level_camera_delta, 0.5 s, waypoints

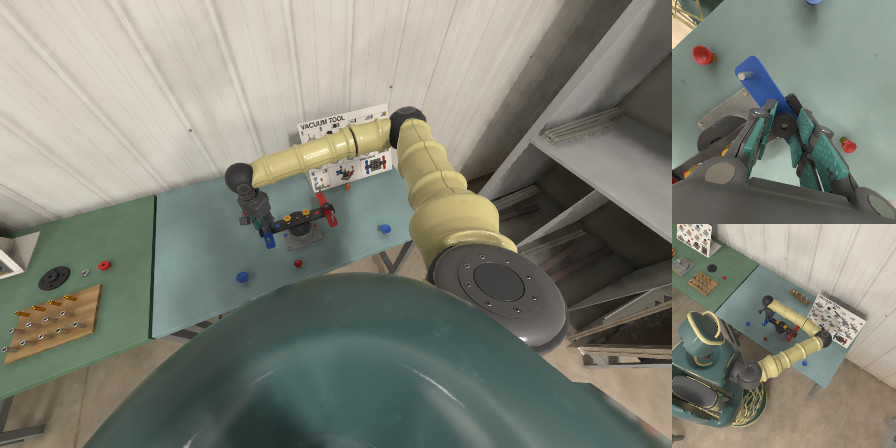R -259 679 445, 0 100 0, -89 0 46, 29. Base. Head -33 57. Camera 804, 0 84 55, 100 0 0

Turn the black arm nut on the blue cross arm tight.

R500500500500525500515 B500500500 E500500
